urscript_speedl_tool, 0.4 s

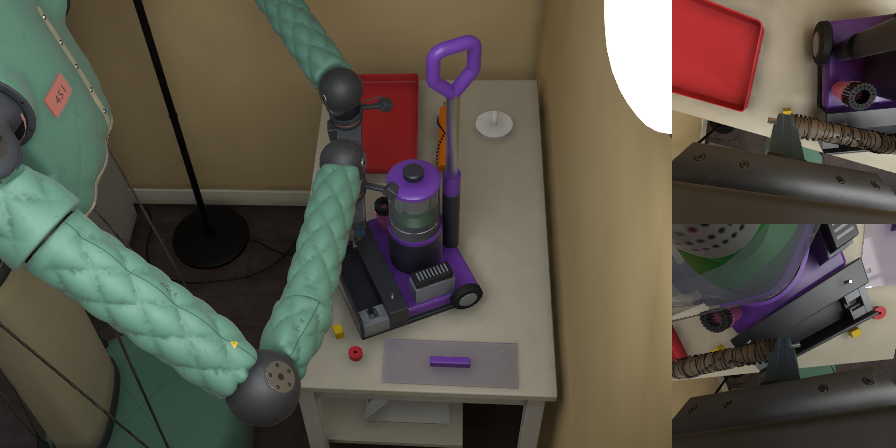R -80 1510 1175, 8 100 -1, 1 -1 -100, 0. L -83 1510 1373, 8 100 1, 1 1 -100, 0. Base. Camera 1652, -7 78 62, 100 8 0

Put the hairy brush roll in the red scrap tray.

speedl(in_tool([-0.006, -0.224, 0.020, -0.02, -0.18, 0.16]), a=5) # right
rq_move(255) # right
speedl(in_tool([0.026, -0.224, 0.021, 0.00, -0.16, 0.16]), a=5) # left
rq_move(255) # left
set_base([0.000, 0.000, 0.000])
